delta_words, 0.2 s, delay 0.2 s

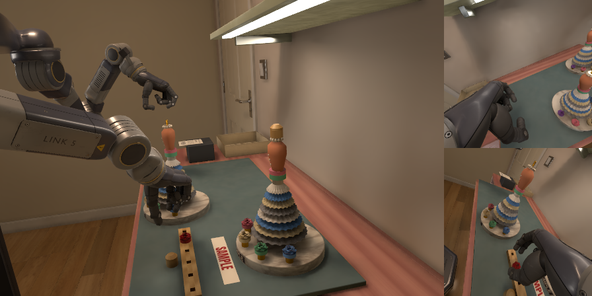R -144 307 613, -7 99 12, 42 -8 90, 37, tips 15 20 124, 24 73 125, 6 73 125, -10 40 66, -22 39 60. L -211 143 1017, 6 94 -33, -98 0 -19, 22, tips 17 -21 107, 17 -72 108, 6 -44 74, -10 -40 66, -21 -39 60. Base. Camera 1245, -2 27 96, 100 7 0

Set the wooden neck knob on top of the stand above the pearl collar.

R right 7 down 5 near 25 tipnear 2 ccw 17 tipright 2 open 1t500499500i500500500m500500500r499500500l500500500 L right 1 away 1 tipaway 0 open 1t500500500i500500500m500500500r500500500l500500500
